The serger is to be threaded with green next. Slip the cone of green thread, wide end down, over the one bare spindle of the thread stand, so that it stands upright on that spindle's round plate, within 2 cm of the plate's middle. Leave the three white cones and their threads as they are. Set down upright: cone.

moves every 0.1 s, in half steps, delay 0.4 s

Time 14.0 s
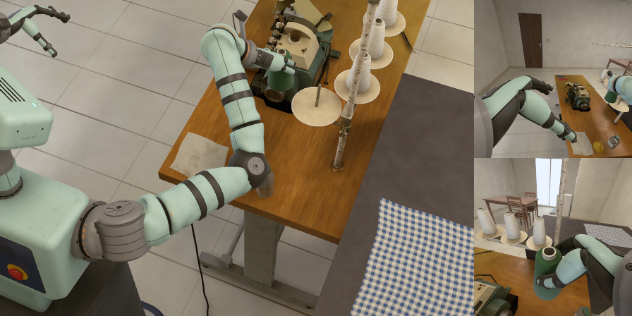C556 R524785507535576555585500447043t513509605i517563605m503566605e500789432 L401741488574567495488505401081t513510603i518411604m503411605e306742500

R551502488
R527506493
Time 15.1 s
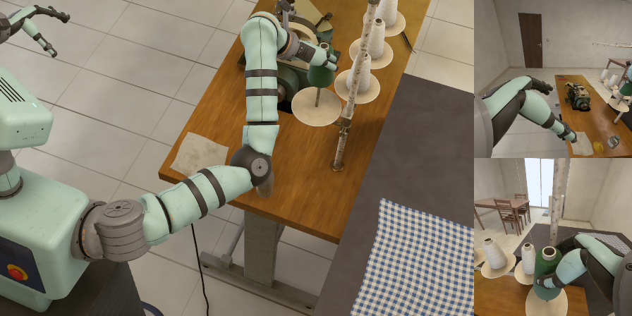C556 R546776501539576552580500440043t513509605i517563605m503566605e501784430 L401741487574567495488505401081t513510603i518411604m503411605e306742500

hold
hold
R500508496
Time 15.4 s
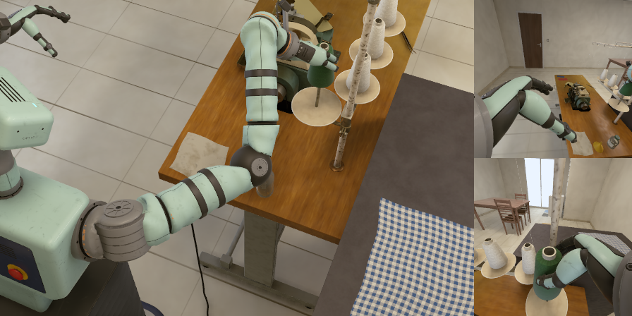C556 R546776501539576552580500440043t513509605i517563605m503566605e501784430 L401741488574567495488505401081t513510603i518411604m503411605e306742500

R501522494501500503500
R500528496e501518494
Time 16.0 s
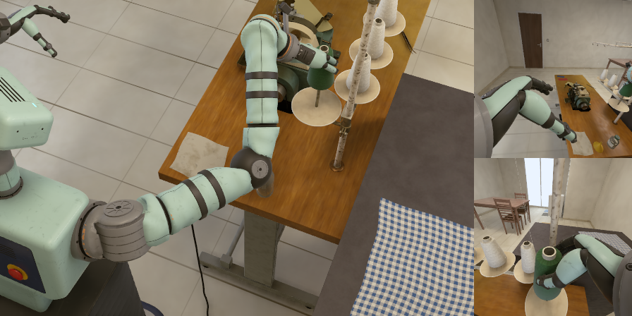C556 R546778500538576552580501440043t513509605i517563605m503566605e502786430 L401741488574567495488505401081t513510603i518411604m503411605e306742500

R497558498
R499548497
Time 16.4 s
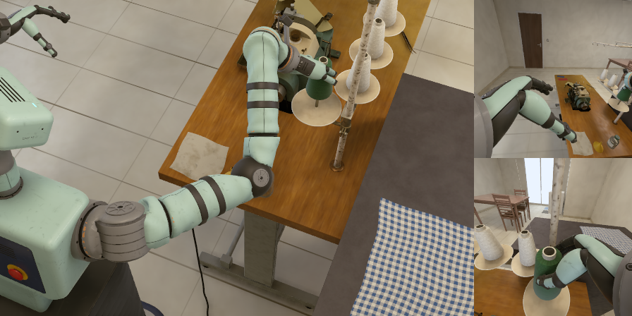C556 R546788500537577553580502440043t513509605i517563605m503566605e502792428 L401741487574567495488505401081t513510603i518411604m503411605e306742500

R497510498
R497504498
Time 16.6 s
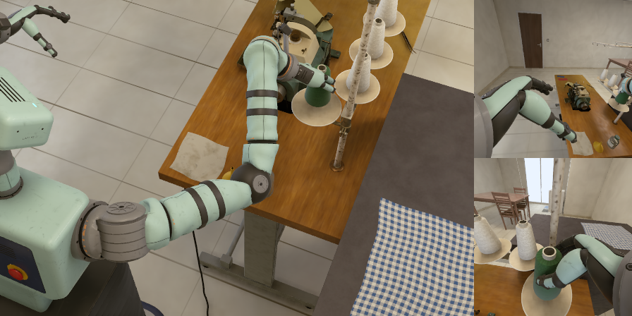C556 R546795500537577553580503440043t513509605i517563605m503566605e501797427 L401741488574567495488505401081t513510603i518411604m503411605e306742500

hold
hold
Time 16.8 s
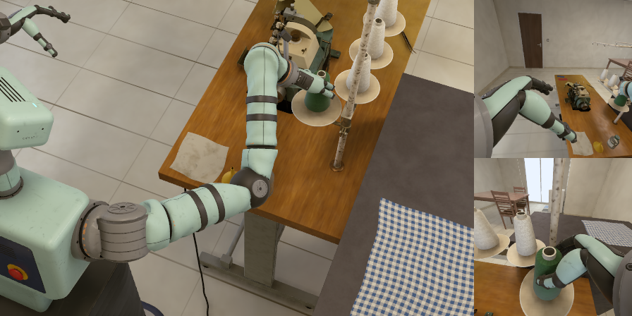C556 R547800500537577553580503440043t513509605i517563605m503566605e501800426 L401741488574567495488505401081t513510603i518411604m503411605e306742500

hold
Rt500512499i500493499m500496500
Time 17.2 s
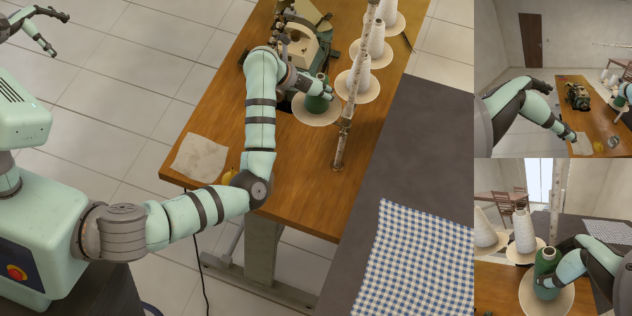C556 R546801500537576553580502440043t514509605i518564605m503566605e500802426 L401741487574567495488505401081t513510603i518411604m503411605e306742500

Rt500499500i500501500m500502500
Rt500499500i500502500m500502500
R498496496t500498500i500503500m500503500
R493490489t500492500i500512500m500508500
R486484480t499488500i500516500m500513500
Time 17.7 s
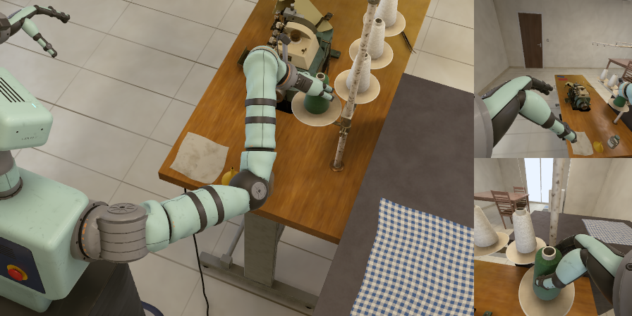C556 R546801500537577553580502440046t514507605i518565605m503567605e500802426 L401741487574567495488505401081t513510603i518411604m503411605e306742500

R474480469501500498500t499485499i500518500m500516500
R463474460504500498500i500512499m500514500
R450468450507500492500i500507499e529476450
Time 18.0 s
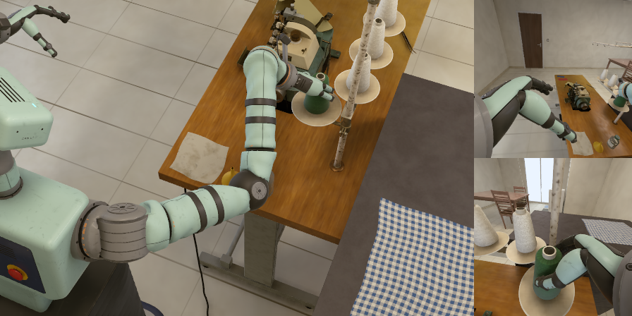C556 R546802500537577553580503440049t514507605i518567605m503569605e500802426 L401741488574567495488505401081t513510603i518411604m503411605e306742500

R439466442509500489500
R436470442509500492500
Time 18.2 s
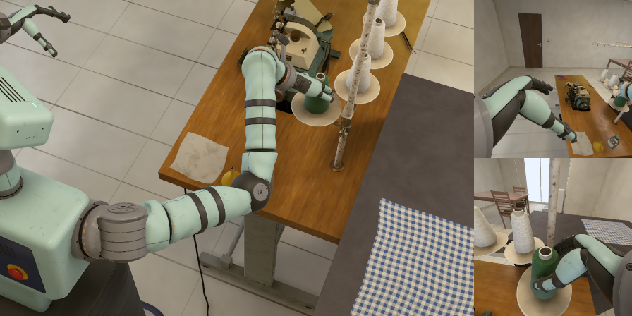C556 R545800498537577553580503440063t513500605i518576606m503576605e501801424 L401741488574567494488505401081t513510603i518411604m503411605e306742500

R441474450508500493500t500499500
R454480464506502494500
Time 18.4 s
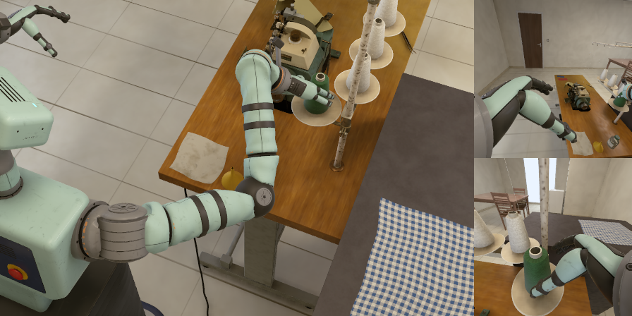C556 R541798494538575554580502440081t513491604i518587605m503586606e504800419 L401741487574567494488505401081t513510603i518411604m503411605e306742500

R470486476504502498500
R485492487
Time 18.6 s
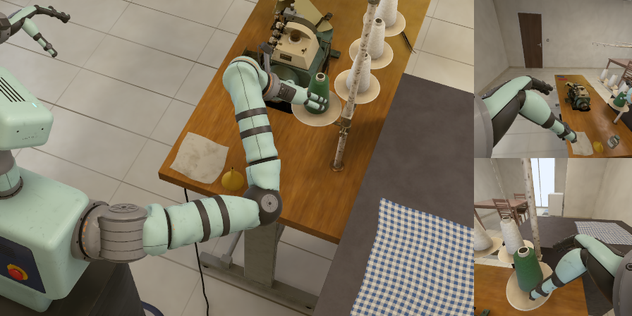C556 R535794488541571557580501440081t513490603i518589604m503589606e508796412 L401741487574567494488505401081t513510603i518411604m503411605e306742500

hold
hold
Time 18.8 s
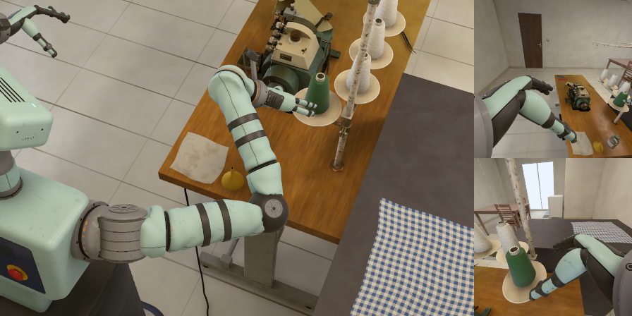C556 R528792482544568559580500440081t513490603i518589604m503589606e510792406 L401741487574567495488505401081t513510603i518411604m503411605e306742500

hold
hold
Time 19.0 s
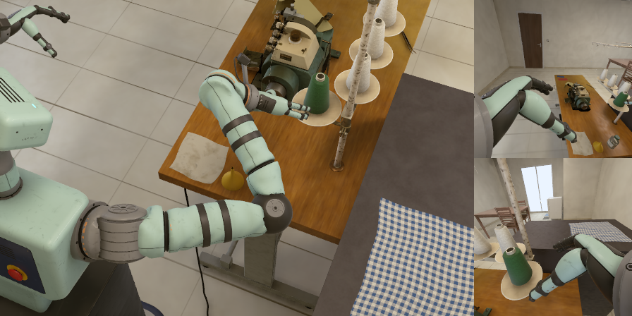C556 R525790480545566560580500440081t513489603i518589604m503589606e512787404 L401741487574567495488505401081t513510603i518411604m503411605e306742500

hold
hold
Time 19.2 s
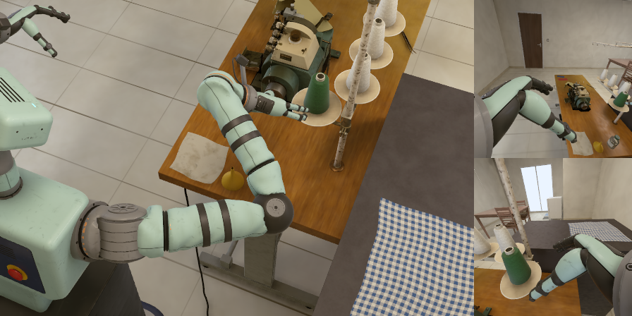C556 R525790479545566560580500440081t513489603i518589604m503589606e512786403 L401741488574567495488505401081t513510603i518411604m503411605e306742500

hold
hold
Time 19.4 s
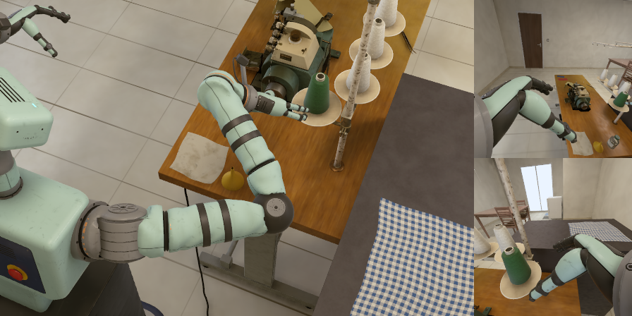C556 R525790479545566560580500440081t513489603i518589604m503589606e512786403 L401741487574567495488505401081t513510603i518411604m503411605e306742500

hold
hold
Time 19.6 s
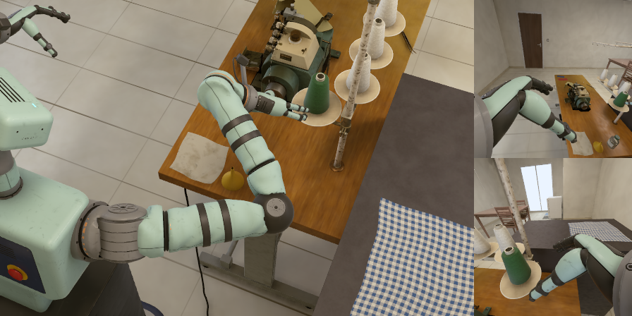C556 R525790479545566560580500440081t513489603i518589604m503589606e512786403 L401741487574567495488505401081t513510603i518411604m503411605e306742500

hold
hold
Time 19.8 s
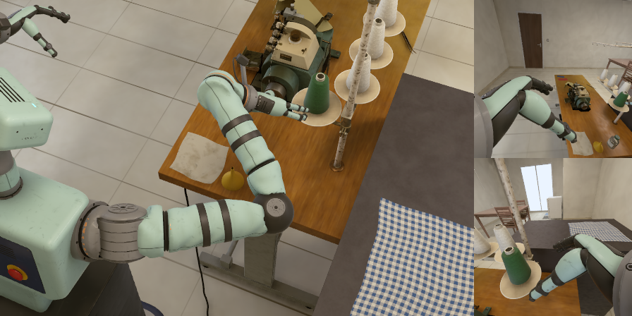C556 R525790479545566560580500440081t513489603i518589604m503589606e512786403 L401741487574567495488505401081t513510603i518411604m503411605e306742500

hold
hold
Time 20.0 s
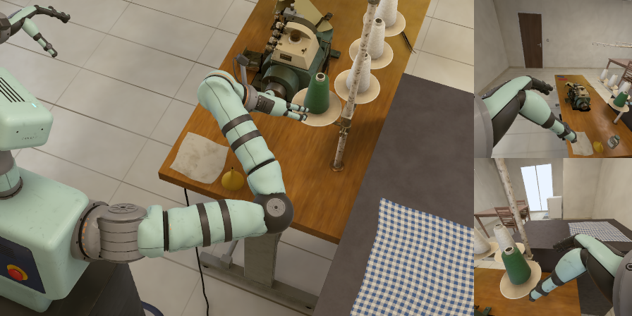C556 R525790479545566560580500440081t513489603i518589604m503589606e512786403 L401741487574567495488505401081t513510603i518411604m503411605e306742500

done
